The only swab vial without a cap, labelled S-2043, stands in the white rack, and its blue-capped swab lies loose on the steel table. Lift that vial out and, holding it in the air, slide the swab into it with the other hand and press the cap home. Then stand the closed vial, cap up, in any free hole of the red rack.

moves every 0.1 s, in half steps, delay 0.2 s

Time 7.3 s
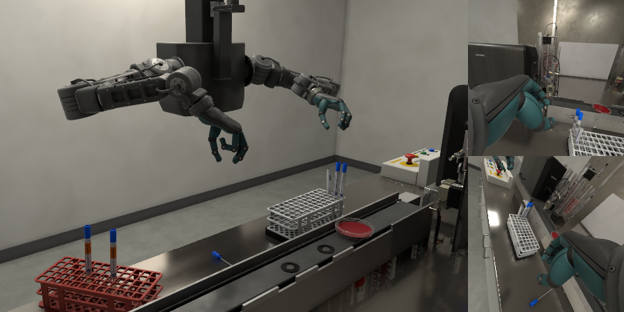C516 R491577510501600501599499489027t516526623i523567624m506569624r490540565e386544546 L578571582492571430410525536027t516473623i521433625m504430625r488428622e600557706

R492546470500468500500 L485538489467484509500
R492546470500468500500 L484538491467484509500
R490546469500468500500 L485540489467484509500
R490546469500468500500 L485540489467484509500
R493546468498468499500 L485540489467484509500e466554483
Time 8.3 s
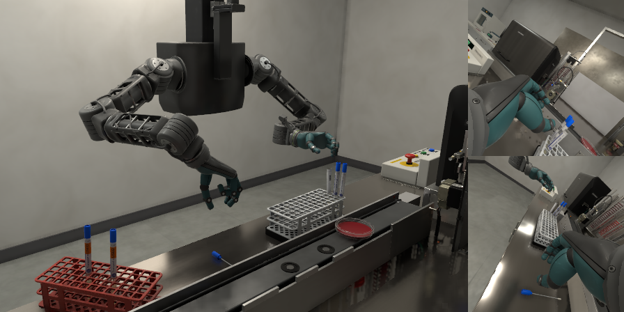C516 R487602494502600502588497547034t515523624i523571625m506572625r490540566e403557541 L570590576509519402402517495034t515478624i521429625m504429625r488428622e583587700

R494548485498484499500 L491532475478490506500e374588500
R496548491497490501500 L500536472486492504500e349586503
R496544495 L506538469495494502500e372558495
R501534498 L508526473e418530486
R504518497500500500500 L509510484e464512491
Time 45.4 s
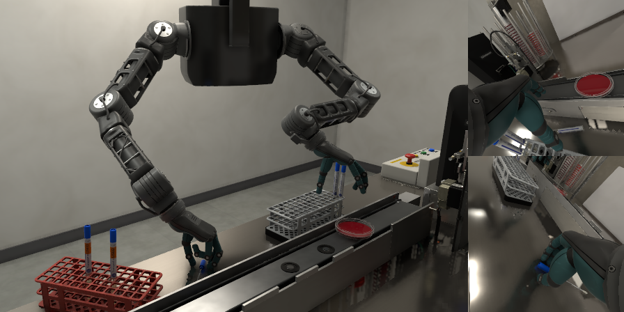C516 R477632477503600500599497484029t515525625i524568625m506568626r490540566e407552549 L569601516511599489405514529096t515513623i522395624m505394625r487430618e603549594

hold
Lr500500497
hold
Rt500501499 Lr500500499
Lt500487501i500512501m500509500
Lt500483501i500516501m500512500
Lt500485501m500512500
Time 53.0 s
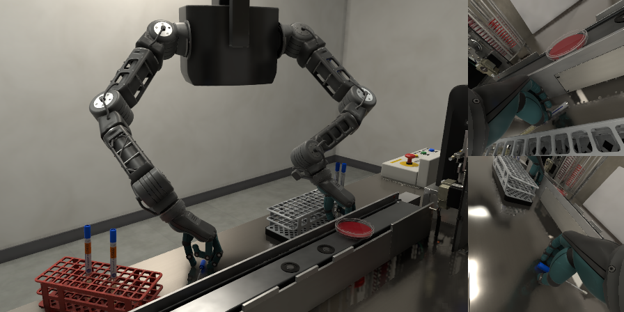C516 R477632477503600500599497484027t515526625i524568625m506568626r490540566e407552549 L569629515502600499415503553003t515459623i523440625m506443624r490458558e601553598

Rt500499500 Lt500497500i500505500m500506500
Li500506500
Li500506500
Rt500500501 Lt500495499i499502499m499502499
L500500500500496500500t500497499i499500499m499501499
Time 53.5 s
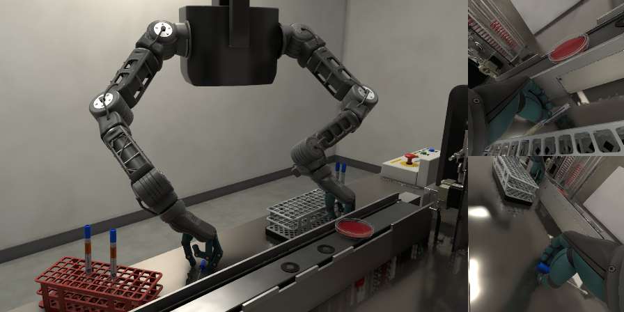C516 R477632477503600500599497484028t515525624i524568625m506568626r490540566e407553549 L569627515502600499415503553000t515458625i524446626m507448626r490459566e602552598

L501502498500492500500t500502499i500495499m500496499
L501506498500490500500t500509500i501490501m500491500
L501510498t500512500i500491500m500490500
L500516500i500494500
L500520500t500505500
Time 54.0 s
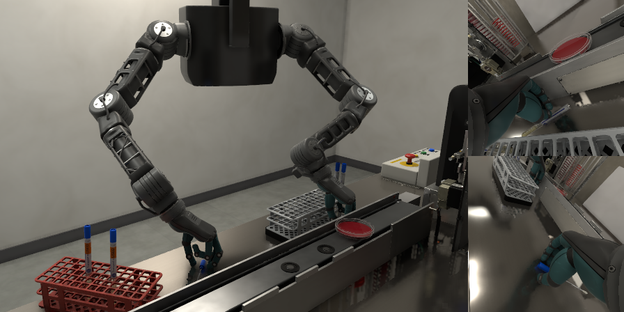C516 R477632477503600500599497484028t515526625i524568625m506568626r490540566e407552549 L569627515502600499412503548006t515462624i524441626m506443625r490459566e601553597

L499522502
L502520501
L500516500
L500512500
L500508500
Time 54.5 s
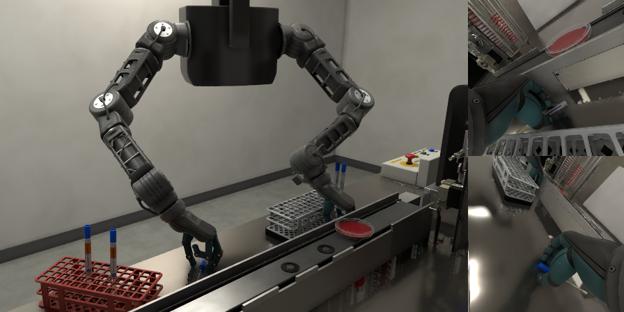C516 R477632477502600500599497484028t515526625i524568625m506568626r490540566e407552549 L569632515502600499412503548017t515469624i524437625m506438626r490459566e599555597

L500508500
L501510503
L501510503502500501500
Lt502499500
hold
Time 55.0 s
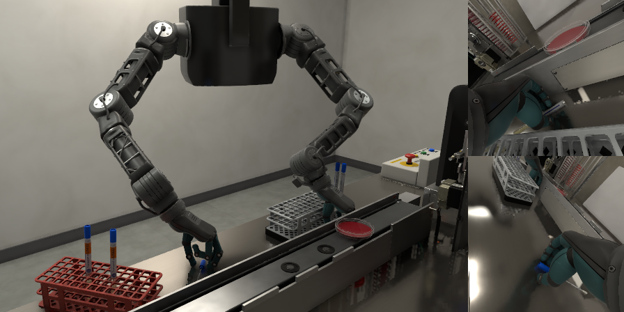C516 R477632477503600500599497484028t515526625i524568625m506568626r490540566e407552549 L569633515502600499412502548017t514470624i524437625m506438626r490459566e598555597

Rt499500499
Lt503499501
hold
Lt502495500i500505500m500506499
Lt501494500m500506500
Lt501493500i500505500
Rt499501501 Lt501493500i500505500m500505500
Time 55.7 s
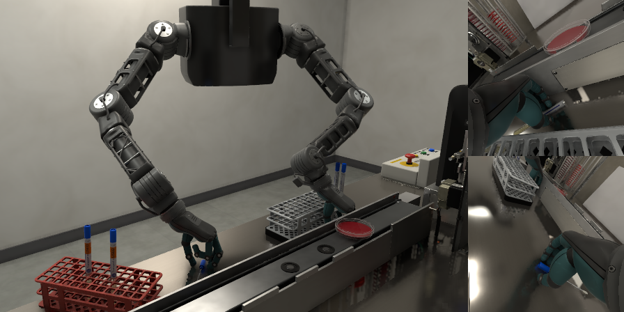C516 R477632477503600500599497484028t515525624i524568625m506568626r490540566e407553549 L569633515501600499412501548014t514469625i524440625m506440625r490459566e598555597

Lt502492499i500505500m500506500
Lt502496499i500505500m500501500
Lt502491498i500501500m500502499
Lt503486496i499502498m500503497r500500498
Lt503482495i498504498m500506497r500500497
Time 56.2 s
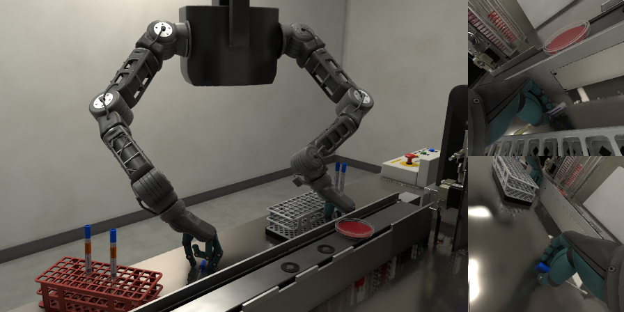C516 R477632477503600500599497484027t515526625i524568625m506568626r490540566e407552549 L569633514501600499412501548008t513468626i524445626m506445626r490459566e598555597

Rt500500499 Lt503482495i498505498
Li499506498r500500497
Lt503483495r500500497
Rt500499500 Lm499507497
Lr500500497
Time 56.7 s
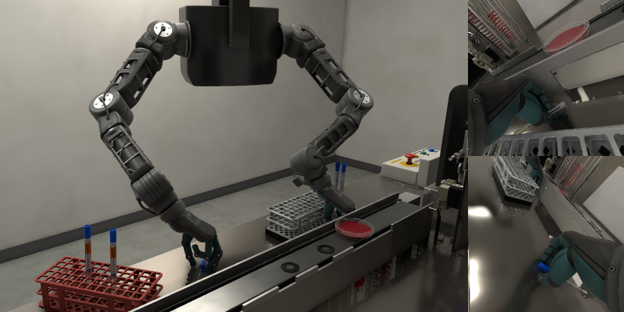C516 R477632477502600500599497484027t515526624i524568625m506568626r490540566e407553549 L569633515501600499412501548006t513466625i524445625m507445626r490459562e598555597

hold
Rt500500501
Lr500499497
Rt501500501 L503510504
L503508504
L501504503r500499499
L502502501
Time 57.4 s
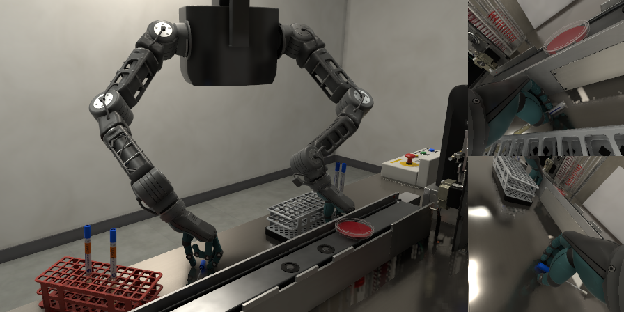C516 R477632477503600500599497484027t515526625i524568625m506568626r490540566e407552549 L569633515501600499412501548006t513466625i524445625m506445626r490459557e598555597

L502498501
L502496501
Rt500499499 L500494500
L500492500
L500492500
L500492500
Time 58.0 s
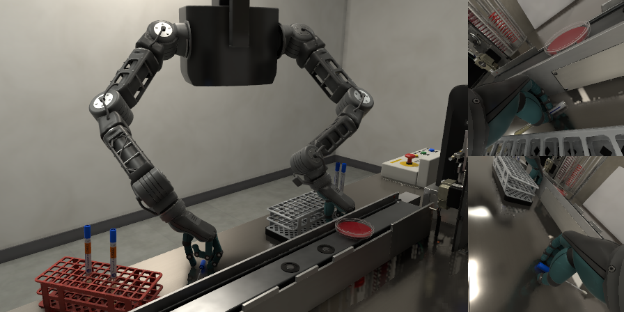C516 R477632477502600500599497484027t515526625i524568625m506568626r490540566e407552549 L569632515502600499412502548006t514465625i524445626m506444626r490458556e599555597

L500492500t501485495r500499500
hold
hold
Rt501500501
hold
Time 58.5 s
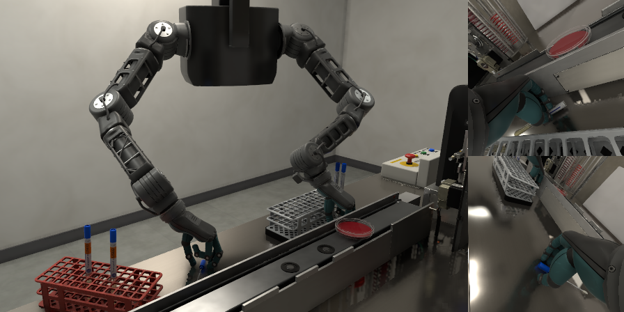C516 R477632477503600500599497484028t515525624i524568625m506568626r490540566e407553549 L569630515502600500412502548006t513465625i524445626m506444626r490457556e599554597

hold
hold
L497484498
L494464494e509484491
L493450492
L493448492500500500500
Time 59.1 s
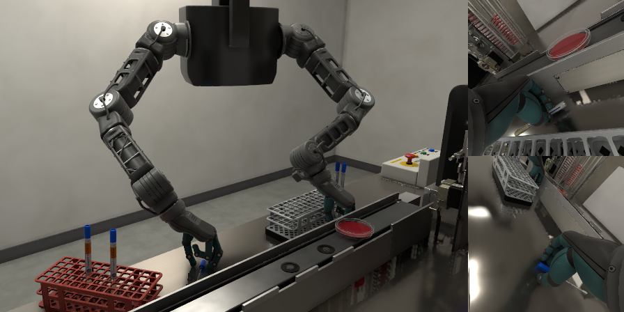C516 R477632477503600500599497484027t515526625i524568625m506568626r490540566e407552549 L568628514502600499412502548006t513465625i524445626m506444626r490457556e599554597

L491446492499500502500
L487444490496502503500
Rt500500499 L479440488491504509500
L470436488485504514500e518484501
L466432488480506519500e521484507
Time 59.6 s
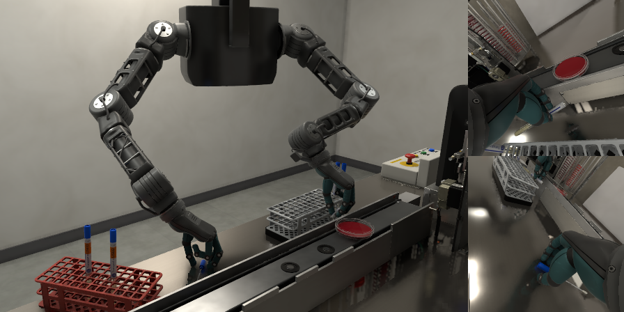C516 R477632477503600500599497484028t515526625i524568625m506568626r490540566e407553549 L566614512500600497413502549006t513465625i524445626m506444626r490457556e602550595

L463432488477508521500e522488514
L466444495474508522500e524496523
Rt500500501 L471462502474508522500e526502531
R503500504 L477476508473508524500e528506541
R504500505t500499500m500499499 L480484512473508524500e528506548
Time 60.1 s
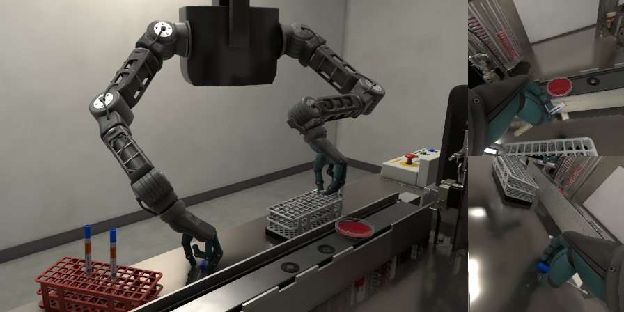C516 R477632477503600500599497484028t515526624i524568625m506568626r490540566e407553549 L556597508481596477416496554006t513465625i524445626m506444626r490457556e607547598

R503504504t500504499i500497500m500496499r500500499 L481488513473508524500
R501506503t501509498i499495499m500494498r500500497 L481490513473508524500
R499506502t501512498i499494499m500494499 L481492513473508524500
R502508501t501510498m500495499r500500497 L483490514473510524500
Rt500507498i500496499m500496499r500500497 L483490514473510524500
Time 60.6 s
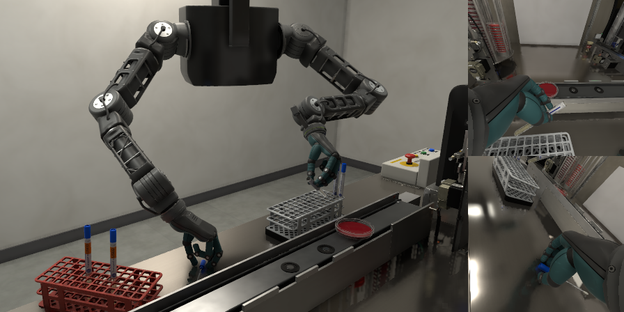C516 R477633478502600499599497484019t516530623i523564625m506564624r490540564e407553549 L549593510459581458422493562006t513465625i524445626m506444626r490457556e614549610

Rt500505498 L481490513473508524500
Rt500504499i500497499m500497499r500500497 L481492513473508524500e507510541
Rr500501497 L480490512472508526500m499508496
Ri500497500 L482490511473508524500
Rt500505499r500501497 L480492512473508524500
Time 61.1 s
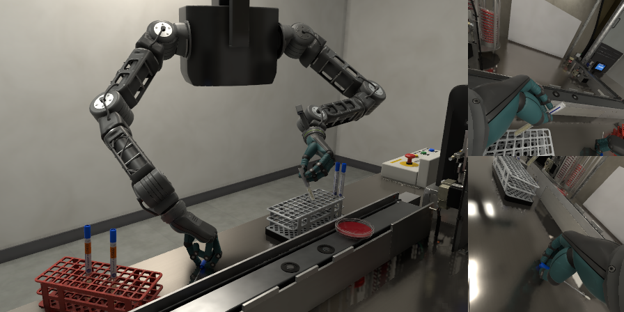C516 R477633478503600500599497484009t516536622i523561624m506560624r490540560e407553549 L543589513440557444429492570006t513465625i524445626m506444626r490457556e617551622

Rr500501498 L481492510473508524500e475540548
Rm500497500r500501498 L481494510473510524500e459554557
Rt500506499r500501499 L483498509473508524500e437568568
Ri499497499m500496499r500501499 L486504508473508524500e410578574
L490512506477508521500e384580572
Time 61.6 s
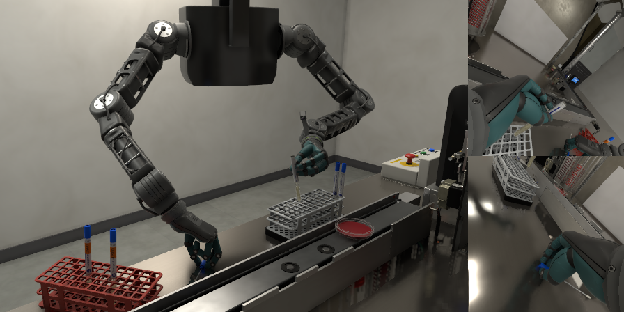C516 R477633477503600500599497484009t516536622i523560624m506560624r490542556e407553549 L537586516425527440436495577006t513465625i524445626m506444626r490457556e612560634

Rt500507498i499496499m499495498 L495518504480506519500e364574566
L498516503483502514500
L498512503488502509500
L502504501494500506500
L502502501498500503500
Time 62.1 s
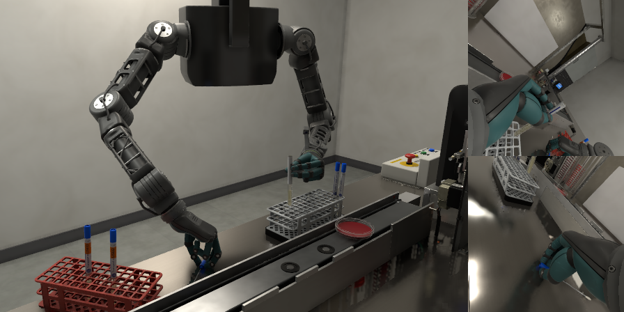C516 R477633478503600500599497484008t516537623i523560625m506559624r490543556e407553549 L534588517419502441441500581006t513465625i524445626m506444626r490457556e580580652

L500500500
hold
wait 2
R499504502
hold
R499502502
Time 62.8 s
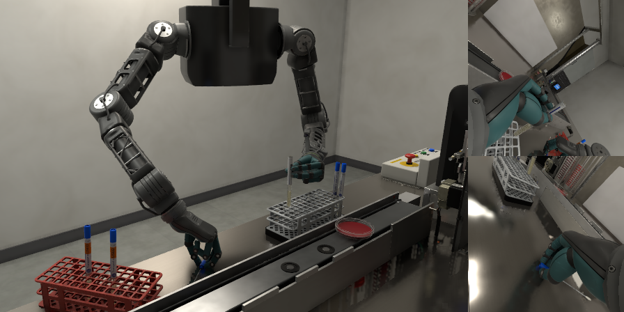C516 R477633478503600500599497484008t516537623i523560625m506559624r490543556e407553549 L535588517419500441441500581006t513465625i524445626m506444626r490457556e577581652

hold
R499500502
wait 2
R500498500
R500496500
R500496500
R500494500
R500494500
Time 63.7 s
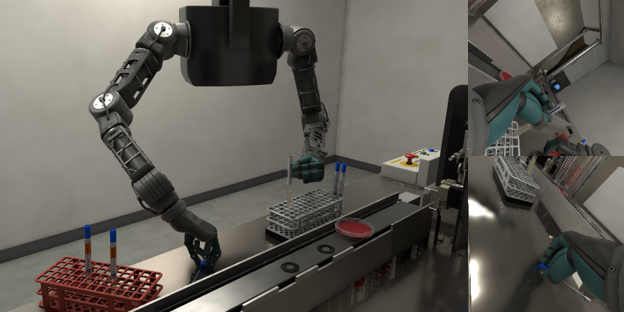C516 R477632478503600500599497484008t516537623i523560625m506559624r490543556e407553549 L535588517419500441441500581006t513465625i524445626m506444626r490457556e577581652

R501492498
R501492498
R500490500
R499490502
R500492500
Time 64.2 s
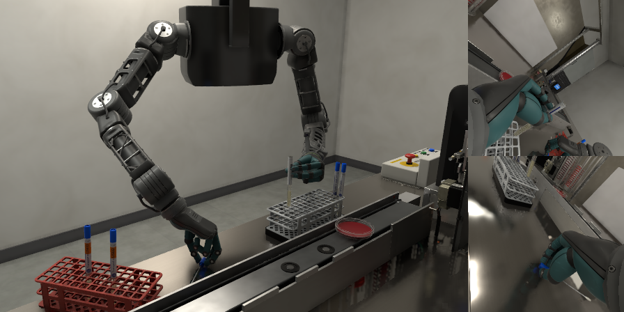C516 R477631478503600500599497484008t516537623i523560625m506559624r490543556e406552549 L535588517419500441441500581006t513465625i524445626m506444626r490457556e577581652

hold
hold
hold
R502476501
R503448504503502499500
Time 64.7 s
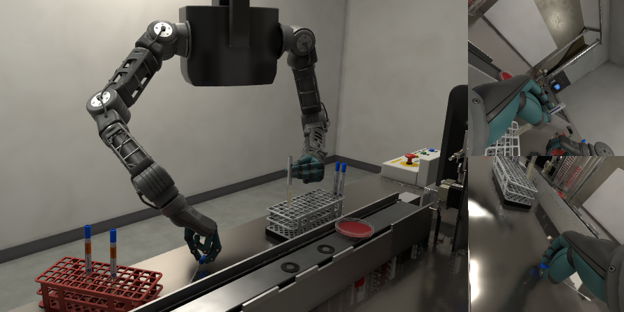C516 R477629478503600500599497484008t516537623i523560625m506559624r490543556e405552549 L535588517419500441441500581006t513465625i524445626m506444626r490457556e577581652

R512434511508506493500 Lt501486496i498507497m500509495
R522438522517510486500
R533442530524512481500
R538442535528514479500
R537440532531516478500e486492504
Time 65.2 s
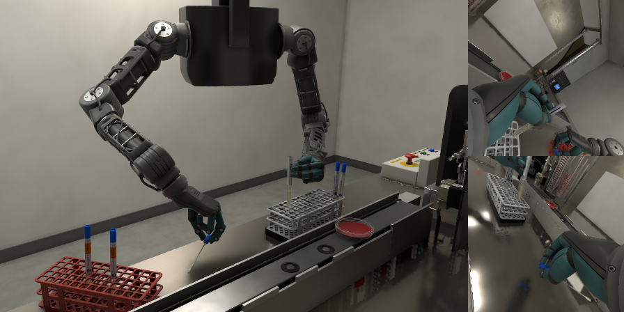C516 R481615481509599508597493478008t516537623i523560625m506559624r490543556e400548549 L534588517419500442442500581006t513466625i523445625m507445625r490457556e577581652

R537440532531516478500
R538438530528516479500
R538440530528516479500
R536438530528516479500
R535438527529516477500
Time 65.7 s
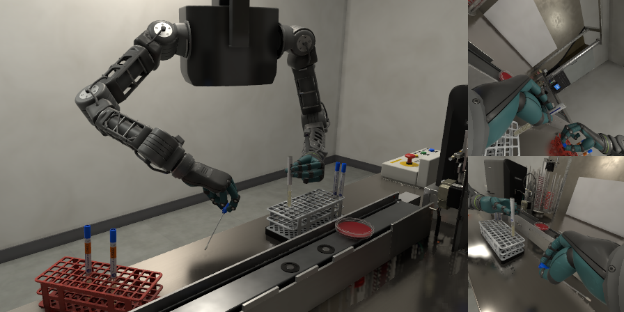C516 R492599491531590530590482461008t516537623i523560625m506559624r490543556e397547551 L535588517419500442442500581006t513466625i523446625m507445625r490457556e577581652

R535438527529516477500
R534436526528514479500
R533436523528514479500
R534436521528516479500e492498507
R534438521528516479500e489498508
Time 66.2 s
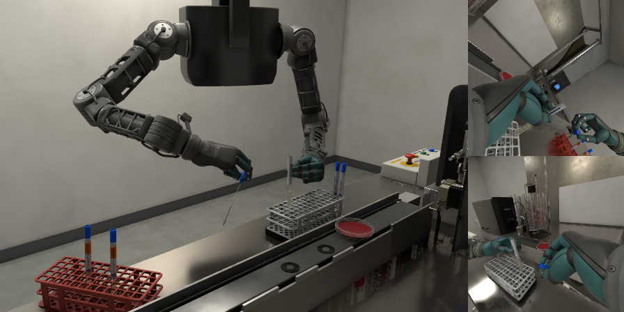C516 R502581499552572546580478443008t516537623i523560625m506559624r490543556e394548553 L535588517419500442442500581006t513466625i523446625m507445625r490457556e577581652

R529436521529516477500 Lt502484495i499505498m499507496
R529436518529516477500
R530436517528516479500
R530436517528516479500
R528436516528516479500
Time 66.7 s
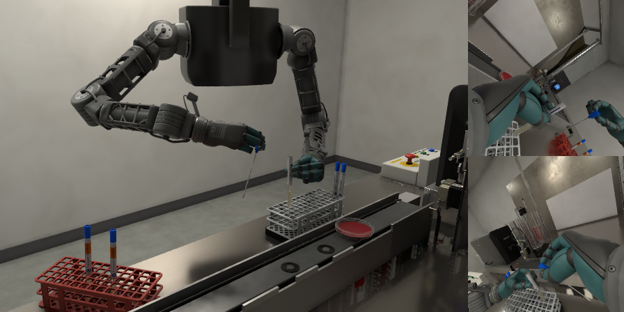C516 R511562504571547552566481427008t516537623i523560625m506559624r490543556e392548555 L535588517419500441441500581006t513466625i523445625m506445625r490457556e577581652

R526436515528516479500
R526438515528516479500e493494501
R524440514528516479500e493488496
R525444512525516480500e495486493
R535460520519512483500e503486486
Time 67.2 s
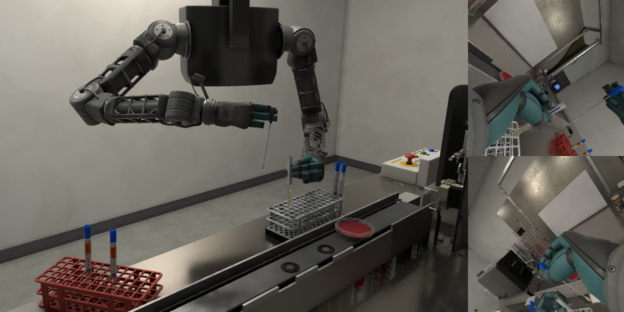C516 R520543509586515548550492414008t516537623i523560625m506559624r490543556e390547556 L535588517419500441441500581006t513466625i523445625m506445625r490457556e577581652

R547478526513508489500e511484476
R551492528e517478470
R545500525e518474469
R526504515500500500500e510480478
hold
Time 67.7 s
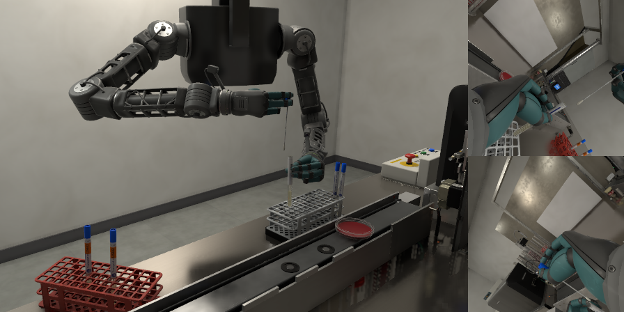C516 R530536514590503543544497410008t516537623i523560625m506559624r490543556e392543551 L535588517419500441441500581006t513466625i523445625m506445625r490457556e577581652

hold
hold
R500500500
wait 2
R499504502499500497500
R498508503498500495500
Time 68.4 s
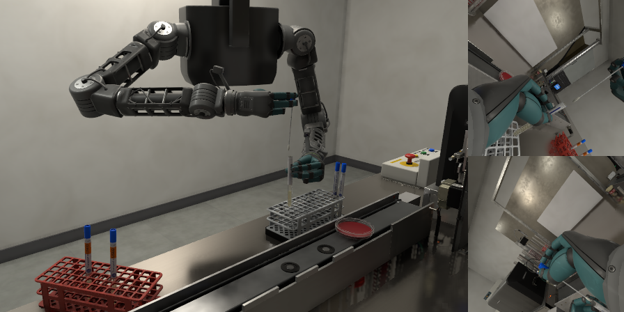C516 R532537516590503543544497410008t516537623i523560625m506559624r490543556e394541548 L535588517419500441441500581006t513466625i523445625m506445625r490457556e577581652

R499512506498500492500
R497510505498500492500
R495510504497500494500
R496506503498500495500
hold
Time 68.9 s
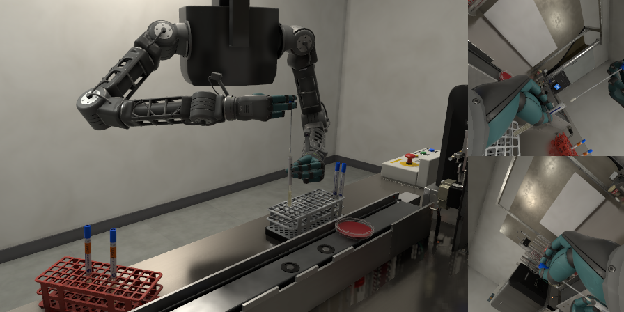C516 R531539517590499543543493410008t516537623i523560625m506559624r490543556e396551555 L535588517419500441441500581006t513466625i523445625m506445625r490457556e577581652

R500500500
hold
hold
hold
hold
hold
